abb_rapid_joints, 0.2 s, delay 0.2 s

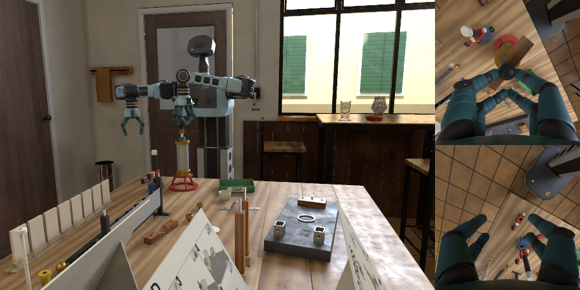R joints 80 80 -79 127 -91 92 102, 379 -299 251, 0 0 -100, -57 82 0, 66, tips 19 -41 131, 19 41 131, -19 41 131, -19 -41 131. L joints 92 24 -80 88 -88 101 -143, 486 57 324, 0 -1 -100, -88 48 0, 20, tips 19 17 130, 19 -20 131, -19 -5 127, -19 5 127. Torso joints 782. Base. Camera 1956 734 514, -93 -32 -18, -33 95 -1
T_ROB_R: MoveAbsJ [80.4,79.6,-79.2,127.1,-90.9,91.9,102.3], vmax, fine, tool0;
T_ROB_R: g_MoveTo 65.6;
T_ROB_R: Set_thumb [18.6,-41.0,130.9];
T_ROB_R: Set_index [18.6,40.9,131.2];
T_ROB_R: Set_middle [-18.6,41.1,131.4];
T_ROB_R: Set_ring [-18.6,-40.9,131.4];
T_ROB_L: MoveAbsJ [92.3,23.6,-79.8,88.4,-87.8,100.7,-143.3], vmax, fine, tool0;
T_ROB_L: g_MoveTo 20.3;
T_ROB_L: Set_thumb [19.1,17.0,130.3];
T_ROB_L: Set_index [18.6,-19.5,130.7];
T_ROB_L: Set_middle [-18.6,-5.5,126.6];
T_ROB_L: Set_ring [-18.6,5.5,126.6];
Set_torso [781.9];
Set_base [0.0,0.0,0.0];

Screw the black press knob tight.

T_ROB_R: MoveAbsJ [80.4,79.6,-79.1,127.2,-90.8,92.0,102.4], vmax, fine, tool0;
T_ROB_R: g_MoveTo 65.8;
T_ROB_R: Set_index [18.6,40.7,131.1];
T_ROB_R: Set_middle [-18.6,41.1,131.5];
T_ROB_R: Set_ring [-18.6,-40.8,131.5];
T_ROB_L: MoveAbsJ [92.6,23.1,-79.7,87.8,-88.0,101.2,-150.1], vmax, fine, tool0;
T_ROB_L: g_MoveTo 31.2;
T_ROB_L: Set_thumb [19.2,25.1,130.8];
T_ROB_L: Set_index [18.6,-27.5,131.1];
T_ROB_L: Set_middle [-18.6,-15.5,127.9];
T_ROB_L: Set_ring [-18.6,15.5,127.9];
Set_base [0.1,0.0,0.0];
